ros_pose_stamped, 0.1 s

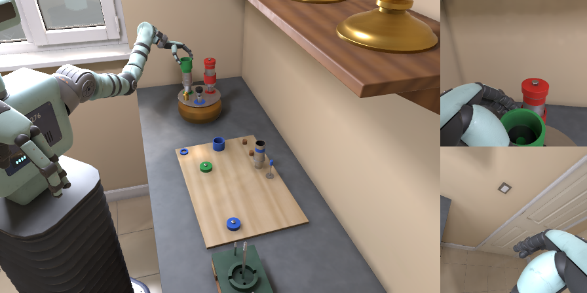R 496 -261 632, 0 0 -100, 100 0 0, 81, tips 13 -10 103, 18 89 104, 3 90 105. L 93 807 278, 64 -25 -73, -38 -93 -1, 49, tips 14 -8 104, 20 -70 105, 5 -70 105. Base. Camera 841 -446 920, -33 71 -62, 91 42 0
right_pose: {position: {x: 0.4960, y: -0.2607, z: 0.6322}, orientation: {x: 0.707, y: 0.707, z: 0.000, w: 0.001}}
right_gripper: {position: 0.0806}
right_thumb: {thumb_x: 0.0126, thumb_y: -0.0103, thumb_z: 0.1033}
right_index: {index_x: 0.0178, index_y: 0.0890, index_z: 0.1043}
right_middle: {middle_x: 0.0034, middle_y: 0.0896, middle_z: 0.1053}
left_pose: {position: {x: 0.0928, y: 0.8072, z: 0.2782}, orientation: {x: 0.911, y: -0.182, z: 0.364, w: 0.066}}
left_gripper: {position: 0.0494}
left_thumb: {thumb_x: 0.0136, thumb_y: -0.0082, thumb_z: 0.1044}
left_index: {index_x: 0.0200, index_y: -0.0701, index_z: 0.1054}
left_middle: {middle_x: 0.0054, middle_y: -0.0703, middle_z: 0.1051}
base: {forward: 0.0000, left: 0.0000, turn_left: 0.000}

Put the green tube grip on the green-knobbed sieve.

right_pose: {position: {x: 0.4961, y: -0.2607, z: 0.6321}, orientation: {x: 0.707, y: 0.707, z: 0.000, w: 0.001}}
left_pose: {position: {x: 0.0929, y: 0.8074, z: 0.2516}, orientation: {x: 0.911, y: -0.182, z: 0.364, w: 0.066}}
left_gripper: {position: 0.0349}
left_thumb: {thumb_x: 0.0143, thumb_y: -0.0198, thumb_z: 0.1034}
left_index: {index_x: 0.0193, index_y: -0.0640, index_z: 0.1051}
left_middle: {middle_x: 0.0055, middle_y: -0.0654, middle_z: 0.1042}
base: {forward: 0.0000, left: -0.0001, turn_left: 0.000}
